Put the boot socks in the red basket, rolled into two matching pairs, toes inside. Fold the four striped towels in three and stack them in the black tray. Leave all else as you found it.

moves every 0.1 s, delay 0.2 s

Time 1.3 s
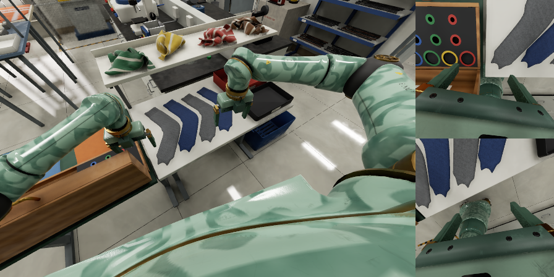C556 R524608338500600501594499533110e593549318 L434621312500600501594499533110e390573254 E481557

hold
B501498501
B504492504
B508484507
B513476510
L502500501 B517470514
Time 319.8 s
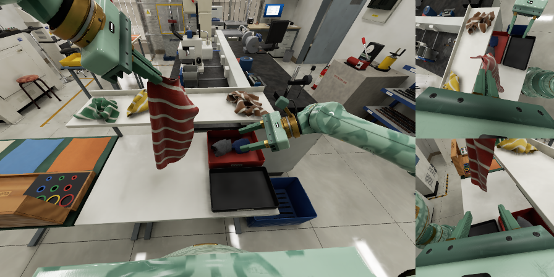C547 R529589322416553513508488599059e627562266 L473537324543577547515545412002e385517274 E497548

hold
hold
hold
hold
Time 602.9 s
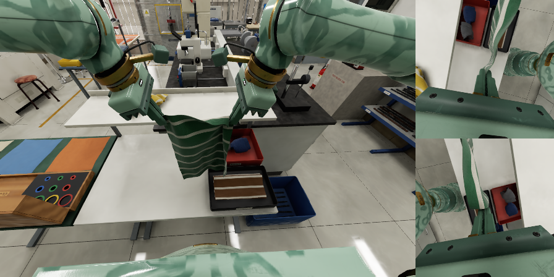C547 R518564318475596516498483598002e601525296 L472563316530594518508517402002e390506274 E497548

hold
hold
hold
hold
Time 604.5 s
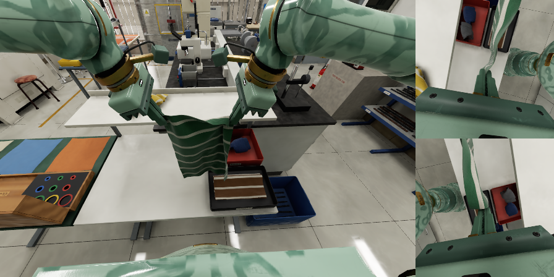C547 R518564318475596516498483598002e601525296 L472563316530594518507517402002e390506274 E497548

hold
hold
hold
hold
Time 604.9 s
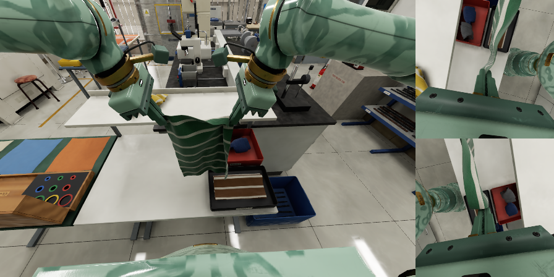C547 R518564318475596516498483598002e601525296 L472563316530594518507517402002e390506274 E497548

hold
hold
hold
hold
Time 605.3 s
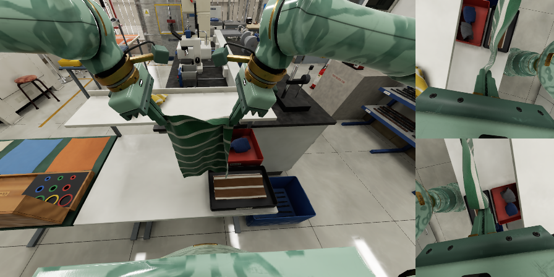C547 R518564318475596516498483598002e601525296 L472563316530594518507517402002e390506274 E497548

hold
hold
hold
hold
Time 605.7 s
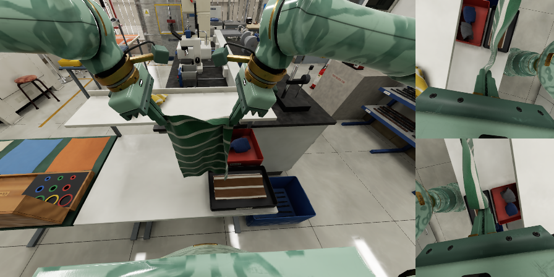C547 R518564318475596516498483598002e601525296 L472563316530594518507517402002e390506274 E497548

hold
hold
hold
hold
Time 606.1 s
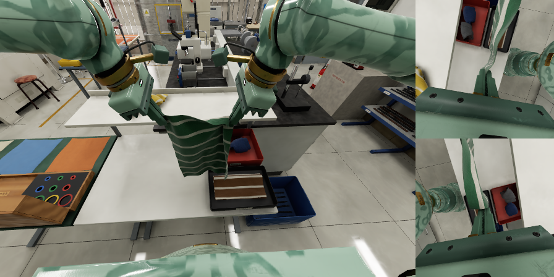C547 R518564318475596516498483598002e601525296 L472563316530594518507517402002e390506274 E497548

hold
R500500499
R500501499499500499500 L498499499500500501500
R500502499 L497499499499500502500
R500503498499500497500 L494499498499500504500
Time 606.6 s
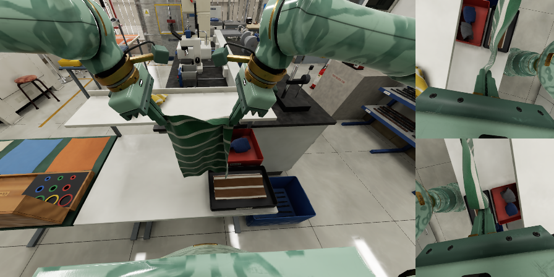C547 R518564318476596516498483598002e601524296 L472563316530594518507517402002e390506274 E497548

R501505498499500496500 L493499497498500505500
R501505498499500496500 L492498497498500506500
R500505498498500496500 L492498498498500506500
R500504498499500497500 L493498498499500505500
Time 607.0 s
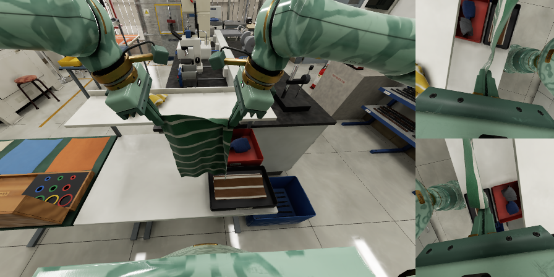C547 R518566318480597515497484599002e599524297 L469563315524596516507515401002e392504274 E497548

R500503499499500498500 L495499499
L498499499500500501500
R500500499500500499500
hold
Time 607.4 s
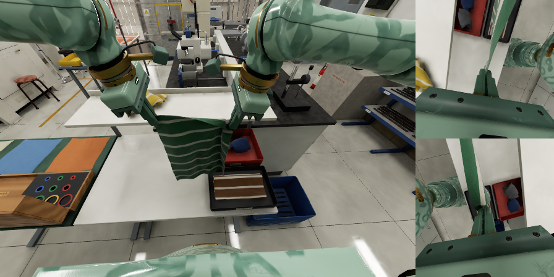C547 R518567317483598513496486599002e598523297 L467562315519597515506514401002e392503274 E497548

hold
hold
hold
hold
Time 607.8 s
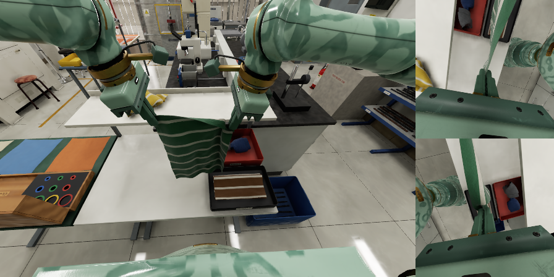C547 R518567317484598513496486599002e597523297 L467562315518597514506514401002e392503274 E497548

hold
hold
hold
hold
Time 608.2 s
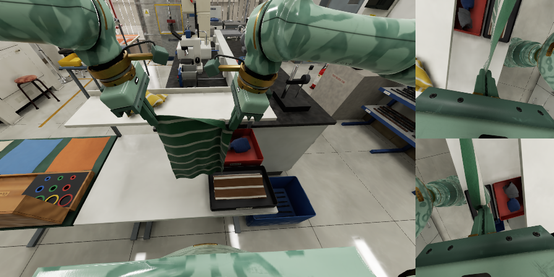C547 R518567317484598513496486599002e597523297 L467562315518597515506514401002e392503274 E497548

hold
hold
hold
hold
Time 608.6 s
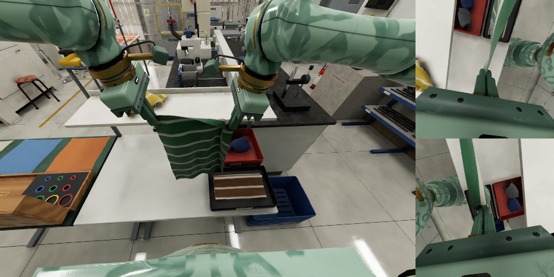C547 R518567317484598513496486599002e597523297 L467562315518597515506514401002e392503274 E497548

hold
hold
hold
hold
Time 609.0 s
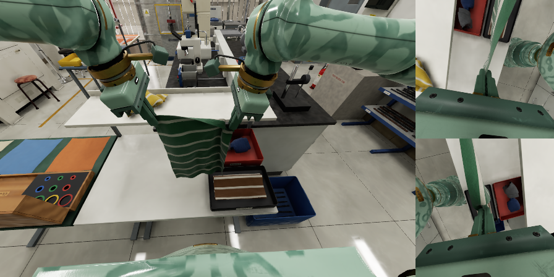C547 R518567317484598513496486599002e597523297 L467562315518597515506514401002e392503274 E497548

hold
hold
hold
hold
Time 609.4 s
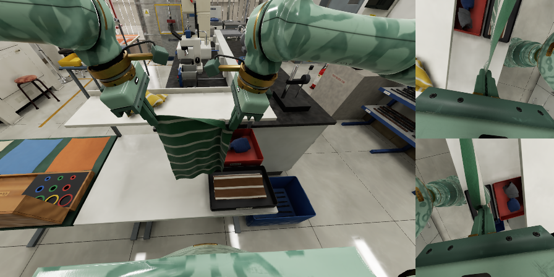C547 R518567317484598513496486599002e597523297 L467562315518597515506514401002e392503274 E497548

R499500497499500500500 L498500496499500500500
R497502493498500500500 L495501493498500500500
R493505486496500499500 L491503487496500500500
R490507481494500499500 L487504481495501501500
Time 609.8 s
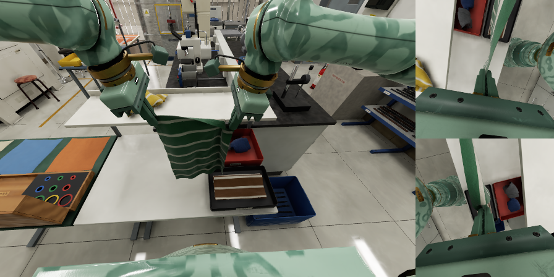C547 R518568317484598513496487599002e597523297 L466562314518597514506513401002e392503273 E497548

R488508479494499499500 L485504478494501501500
R488508477493499499500 L484504477493501500500
R488509476493499499500 L484504477493501500500
R488509477493500499500 L484504477493501501500
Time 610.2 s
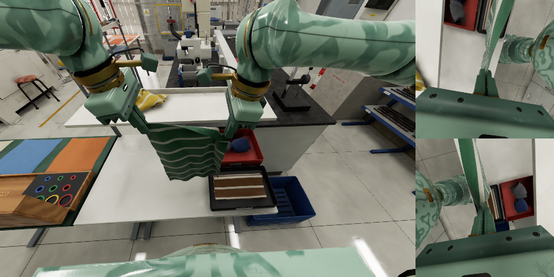C547 R514570310485599506496493600002e594522299 L462564307518598508505507400002e388505270 E497548

R488509478493500500500 L484505478493501501500
R487509480494500500500 L485507479494500500500e488505486
R486510481495499499500 L485509480494500500500
R486511482495499499500 L484510482495501500500
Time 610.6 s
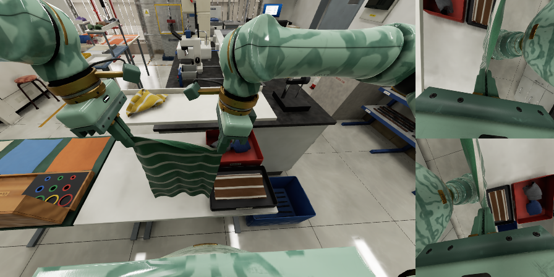C547 R509574301486599496495503600002e588523302 L455566298518598498504497400002e382507265 E497548

R486511483495500500500 L484511484495501500500
R486511484495500500500 L484511484495500500500
R486511484496499500500 L484510484495500500500
R485511484496500500500 L484510483496501500500
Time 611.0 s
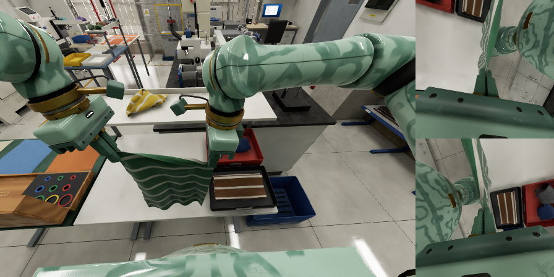C547 R503579293487598489495511599002e582525304 L448570291518598491504490401002e376511259 E497548

R485510483496500500500e483511505 L484511483496501500500
R486510484495500500500 L484511484496500500500
R487511485495500500500 L486511485495500500500
R489512487496499500500 L487511486495501501500
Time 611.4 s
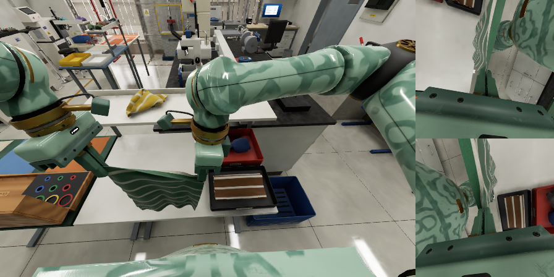C547 R496584286487598483494517598002e575528307 L441575284518597484503484401002e371517253 E497548

R491513490 L490512490
R493513493499500500500 L492513494
R496513496 L494513496
R497512498 L496512497
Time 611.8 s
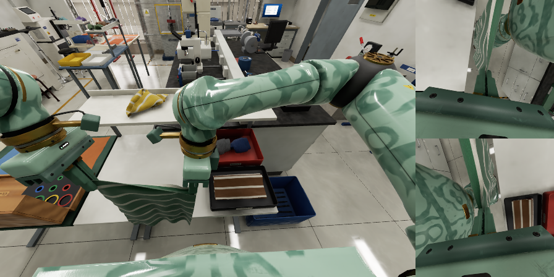C547 R491589281487597477493522597002e569533308 L436580278518596479503478402002e367523248 E497548

R498509498 L497509498
R500506499 L498506499
R500503499 L499502499
R501501500
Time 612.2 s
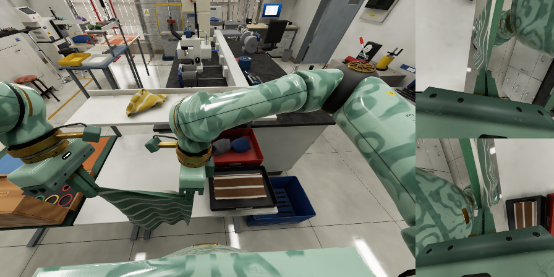C547 R489594280487596477494522597002e566536308 L434585277518596479503478403002e366527246 E497548

R501500500
hold
hold
hold
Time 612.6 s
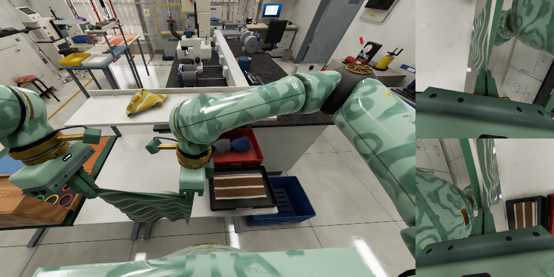C547 R489595280487596477494522597002e566537309 L434586277518596479503478402002e366527246 E497548

hold
hold
hold
hold
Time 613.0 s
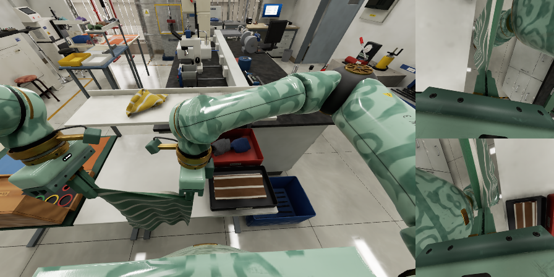C547 R489595280487596477494522597002e566537309 L434586277518596479503478402002e366527245 E497548

hold
hold
hold
hold
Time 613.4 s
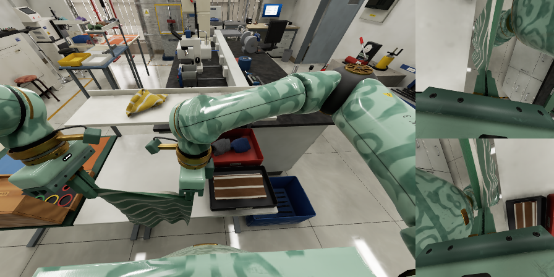C547 R489595280487596477494522597002e566537309 L434586277518596479503478402002e366527246 E497548

hold
hold
hold
hold
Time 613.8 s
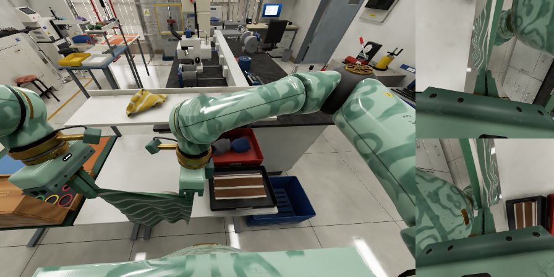C547 R489595280487596477494522597002e566537309 L434586277518596479503478402002e366527246 E497548

hold
hold
R501503500 L500502500
R501506500 L500506500
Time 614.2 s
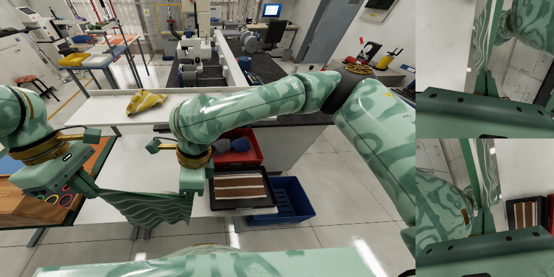C547 R489595280487596477494522597002e566537309 L434586277518596479503478402002e366527246 E497548

R501512501501500500500 L500512501501500500500
R500518501 L500517501502500500500
R500521502502500500500 L499520502
R500520504502500500500 L499520504502500500500
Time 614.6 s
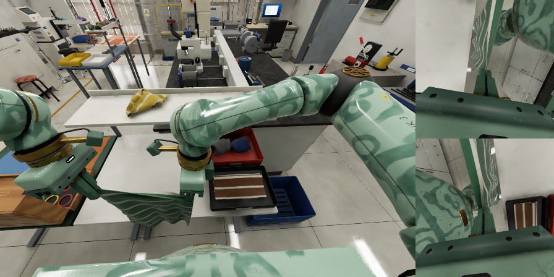C547 R489597280487597478494522597002e566539309 L434589277518596479503478402002e366528246 E497548

R500516509503500500500 L499517509503499500500
R500513515505501500500 L499512516505499500500
R500508522506501500500 L499507523506500500500
R500504527507500500500 L499504528507500500500
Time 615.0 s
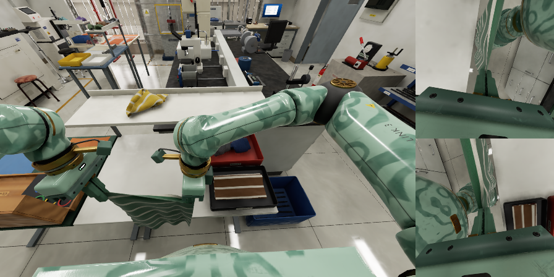C547 R489605282487597480494519598002e566544309 L433597279518597482503481402002e366531247 E497548

R499503529507500500500e503501500 L498502531508499501500
R499502529507501500500e502502500 L498502532508499501500
R499503529508501500500e502502500 L498503532507499500500
R499504529508500500500e501502500 L498504530507499500500
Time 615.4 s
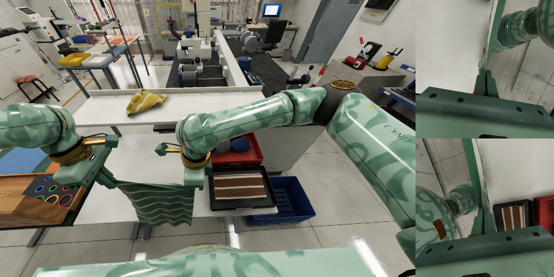C547 R489608292487599489494510599002e567545308 L433599290518598491504490401002e367531251 E497548

R499508527507500500500e500507499 L498508528507500500500
R499512525506500500500e500509499 L499511527506500500500
R498515524505501501500 L499515526506500501500
R499517523505501501500 L498517525506499501500
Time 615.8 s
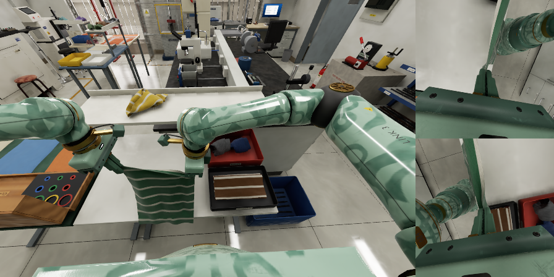C547 R488610304486599499495500600002e567547308 L432602303517598500505499400002e369530256 E497548

R499517523505500500500 L498518525505499500500
R499518523505500500500 L499518524505500500500
R498518523505501500500 L499518524506500500500
R499518522506501501500 L499518524506499500500
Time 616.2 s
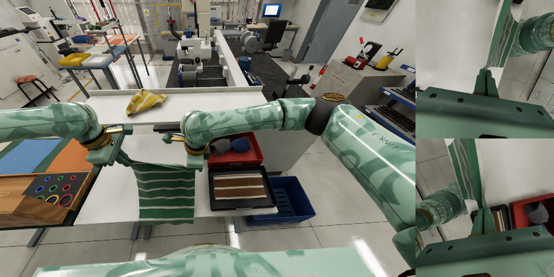C547 R488617314486599506495494600002e566552308 L432609313517598507505506400002e372533262 E497548

R499519521506500501500 L499519523505499500500
R499520520505500500500 L499520522505500501500
R499521519505501500500 L499521521506500501500
R499521518506501501500 L499522520506499500500
